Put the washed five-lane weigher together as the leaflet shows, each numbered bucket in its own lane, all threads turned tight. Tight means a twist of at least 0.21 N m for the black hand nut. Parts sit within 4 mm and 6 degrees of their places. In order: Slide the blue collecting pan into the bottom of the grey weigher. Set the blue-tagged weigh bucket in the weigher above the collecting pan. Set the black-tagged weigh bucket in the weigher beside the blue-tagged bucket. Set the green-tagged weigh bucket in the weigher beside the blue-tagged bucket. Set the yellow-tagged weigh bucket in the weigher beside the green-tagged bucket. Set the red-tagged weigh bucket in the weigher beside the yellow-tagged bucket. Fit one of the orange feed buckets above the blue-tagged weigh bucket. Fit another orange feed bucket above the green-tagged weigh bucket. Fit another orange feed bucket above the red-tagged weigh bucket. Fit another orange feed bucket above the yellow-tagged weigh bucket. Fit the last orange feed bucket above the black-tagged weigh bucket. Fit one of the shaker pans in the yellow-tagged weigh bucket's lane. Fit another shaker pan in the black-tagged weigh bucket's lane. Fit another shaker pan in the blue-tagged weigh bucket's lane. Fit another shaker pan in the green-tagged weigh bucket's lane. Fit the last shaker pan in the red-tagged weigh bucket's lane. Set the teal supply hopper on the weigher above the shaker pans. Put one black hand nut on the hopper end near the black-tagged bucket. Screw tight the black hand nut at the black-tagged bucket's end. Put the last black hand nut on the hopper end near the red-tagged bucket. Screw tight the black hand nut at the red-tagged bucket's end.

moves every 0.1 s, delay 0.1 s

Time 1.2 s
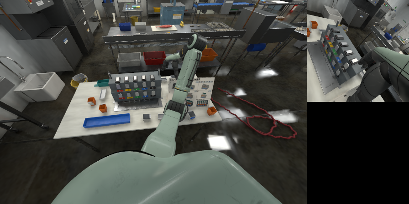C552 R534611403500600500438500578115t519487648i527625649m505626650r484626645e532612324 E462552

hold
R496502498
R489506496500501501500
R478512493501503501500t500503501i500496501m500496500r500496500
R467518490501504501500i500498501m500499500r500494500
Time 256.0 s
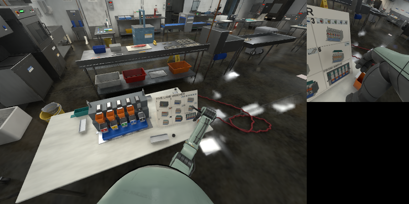C545 R603682388484597519574499567078t519508649i530604650m508605650r487548580e540651287 E503545

R541517507500516501500
R528514505500512500500
R515511503501508499500
R506506501
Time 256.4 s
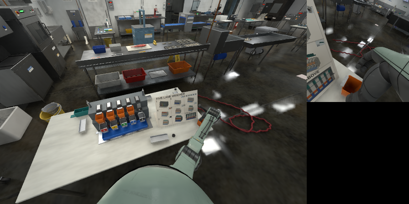C545 R619689391486597522586501551078t519508649i530604650m508605650r487548580e548644293 E503545

R501502501500501499500
hold
hold
hold
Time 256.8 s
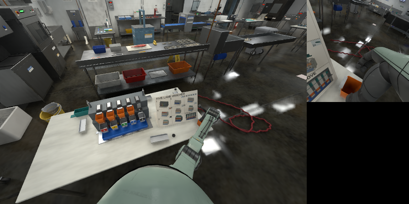C545 R620690391487597523587500549078t519508649i530604650m508605650r487548580e548643294 E503545

R499505500
R499511499
R499516499
R499517499500501499500
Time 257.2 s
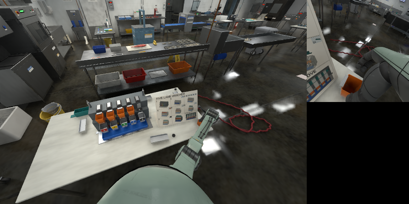C545 R620693391487597523587500549078t519508649i530604650m508605650r487548580e548644293 E503545

R499516499
R499515499
R500512500500500500500
R500510500
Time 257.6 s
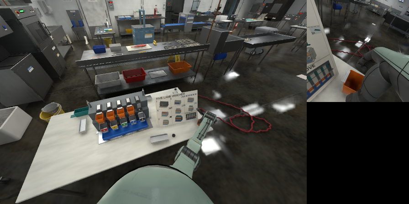C545 R619700391488597522588500548078t519508649i530604650m508605650r487548580e547644293 E503545

R500505500
hold
hold
Rt500502500i500497500m500496500
Rt500506500i500493500m500493500
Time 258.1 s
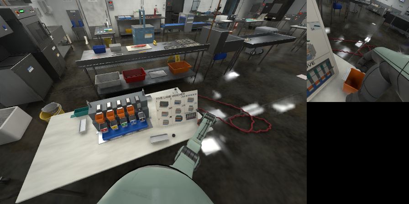C545 R619702391488597523588500548078t519508649i530604650m508604650r487548580e547644293 E503545

Rt500509500i500490500m500490500
Rt500510500i500489500m500489500
Rt500510500i500489500m500489500
R500500500t500510500i500489500m500489500
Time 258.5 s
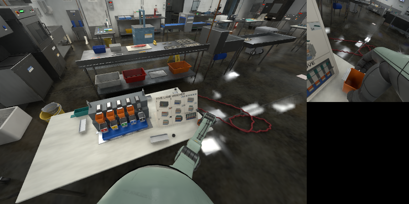C545 R619702391488597523588500548057t519517649i530593650m508593650r487548580e547644293 E503545

Rt500499500i500499500m500499500
Rt501504499i500499499m500499499r500500499
Rt501511498i500497499m500497498r500500496
Rt501516498i500493499m500493498
Rt501514498r500500496
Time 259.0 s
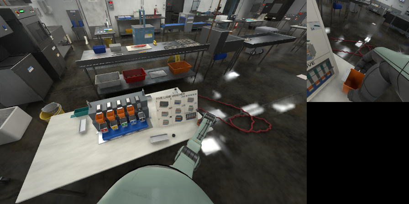C545 R619702391488597522588500548051t519519649i531590650m508589650r487548579e547644293 E503545

Rt501515498i499490499m499491498r500500497
Rr500500497
Rt501516498r500500497
Rr500501497
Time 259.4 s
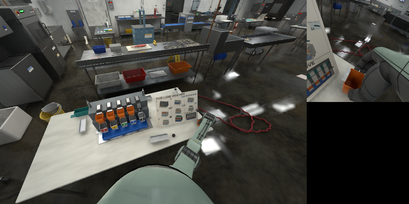C545 R619702391488597523588500548050t519520649i531589650m508588650r487548574e547644293 E503545

R500495500
R500488500m500492498r500501497
R494479499
R483470498501501500500
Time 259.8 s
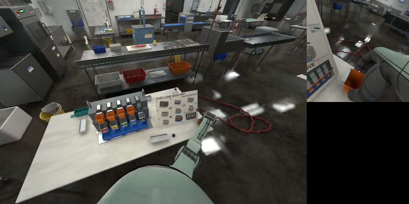C545 R619699391488597523588500548050t519520649i531589650m508588650r487549571e547644293 E503545

R471467496502501500500r500501498
R460470494503501500500
R453474491503502501500
R449475489503502501500r500501499
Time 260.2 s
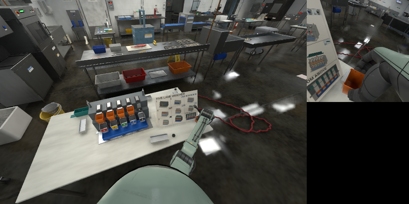C545 R608686389489596526589497546050t519520649i531589650m508588650r487550568e539651288 E503545

R446476488503501501500
R444478486503501501500
R443479485503502501500
R443480484503502501500
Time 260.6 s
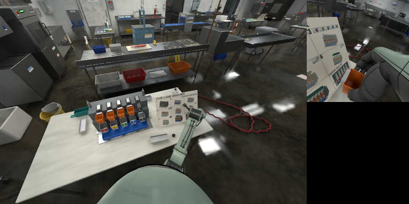C545 R585676384490594532590495543050t519520649i531589650m508588650r487551567e526659280 E503545

R443481484502501501500
R443482484501501501500
R442482485501501501500
R441483488501501502500
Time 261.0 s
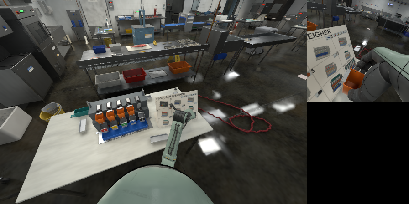C545 R560667377491593536591493540050t519520649i531589650m508588650r487551567e516663271 E503545

R441485492500501502500
R440486497498501501500
R439487502497501501500
R439489508497501501500
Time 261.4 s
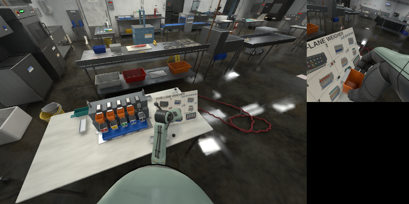C545 R535660373491593537592493538050t519520649i531589650m508588650r487551567e508664269 E503545

R440490514496501501500
R441491520496500501500
R442492525496500501500
R444494528495500501500
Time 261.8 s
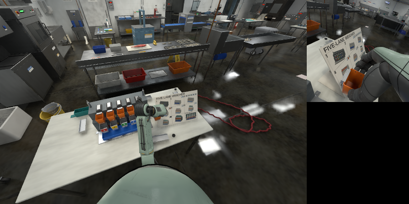C545 R509656378492594533593495536050t519520649i531589650m508588650r487551567e499661280 E503545

R448495530495500502500
R453495530496501502500
R461496526497501501500
R472497519
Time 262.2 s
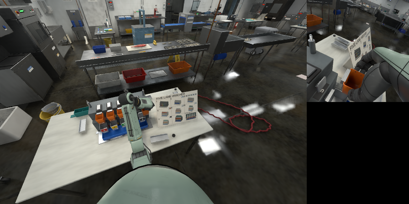C545 R486654390491596526594499535050t519520649i531589650m508588650r487551567e487651295 E503545

R483498512499500501500
hold
R499499501
hold
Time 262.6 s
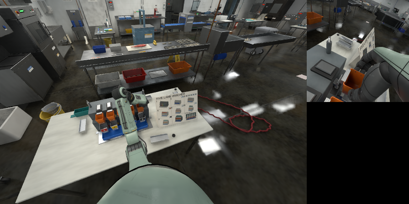C545 R477653396491597524594500534050t519520649i531589650m508588650r487551567e482646301 E503545

hold
R500500500
R500501502
R499502504
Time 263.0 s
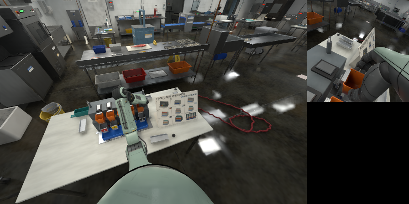C545 R477653396491597524594500534050t519520649i531589650m508588650r487551567e482646301 E503545

R499502505
R498502505
R498502505
R498502504501500500500
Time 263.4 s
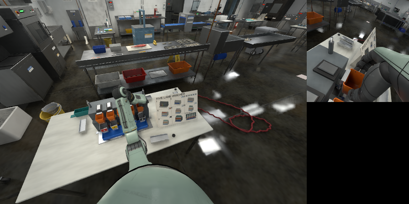C545 R476654398491597524594500534050t519520649i531589650m508588650r487551567e482645302 E503545

R499504502
R500505500
R500505500
R500505501
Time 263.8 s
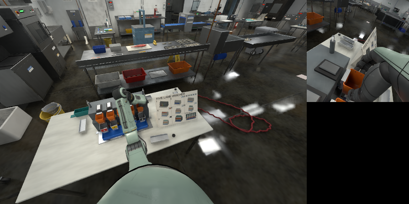C545 R476656399491596525594500534050t519520649i531589650m508588650r487551567e482646302 E503545

R500505500
R500505500
R500506500
R500506499
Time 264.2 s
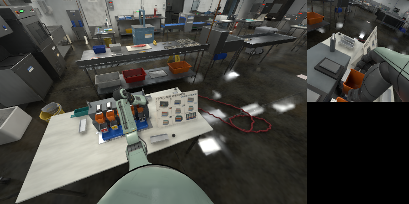C545 R476659399491596525594500534050t519520649i531589650m508588650r487551567e482646301 E503545

R500506500
hold
R501501500
hold
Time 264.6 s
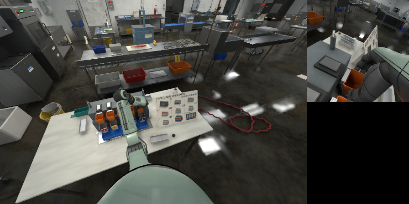C545 R476660399491596525594500534050t519520649i531589650m508588650r487551567e482647300 E503545

hold
Rt502514498i499492499m500493499
Rt501506499i500496499m500497499
Rt500499500i500501500m500500499
Rm500501500
Ri500501500m500501500
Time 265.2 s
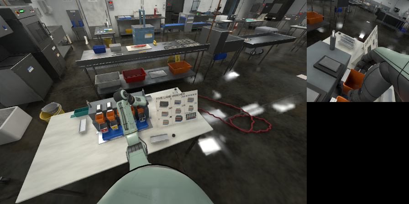C545 R476660399491596525594500534052t519518649i531589650m508589650r487551567e482647300 E503545

Rt500499500i500501500m500501500
Ri500502500m500502500
Rt500496500i500504500m500504500
hold
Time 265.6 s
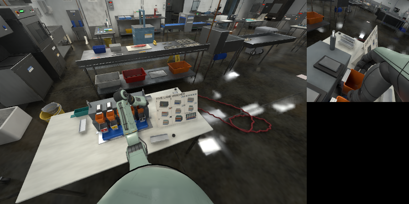C545 R476660399491596525594500534055t519517649i531591650m508591650r487551567e482647300 E503545

Rt500499500i500504500m500504500r500499503
Rr500498505
hold
hold
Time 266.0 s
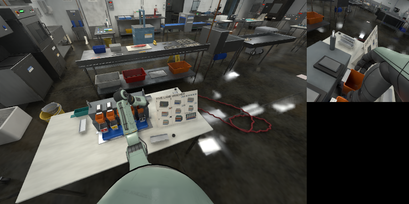C545 R476660399491596525594500534061t519515649i531596650m508595650r487550571e482647300 E503545

R500492500
R500484499500499500500i500501500m500501500r500500502
R503479495500496500500t500501500r500499505
R508479490500492501500t500499500i500502500m500502500r500499506
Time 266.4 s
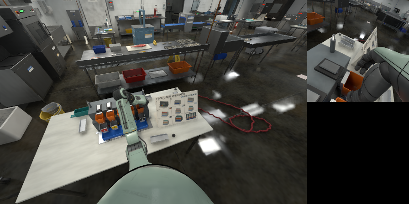C545 R477655398490596525593500537062t519515649i531596650m508596650r487549574e482646301 E503545

R517487482501485502500t500496500i500505500m500505500r500499505
R525497474501479503500t500492500i500508500m500508500r500500503
R530508468500474503500
R533518465500470503500
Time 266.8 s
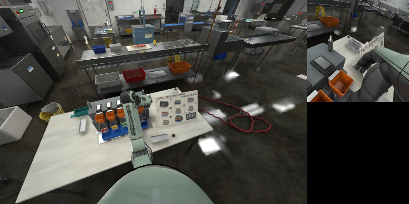C545 R484652390481596522581502559073t519510649i531602650m508602650r487548579e489652295 E503545

R533527466500469502500
R532533469500469502500
R530538471499470501500
R528540473500472500500
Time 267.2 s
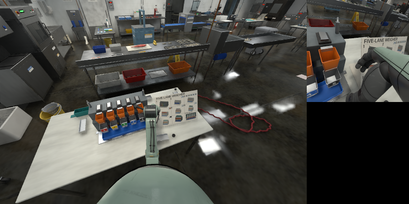C545 R498664375471595510545504589078t519508649i531604650m508604650r487548579e504663275 E503545

R527542474501473499500
R527542473501474498500
R527541473502476498500
R524540474502478498500
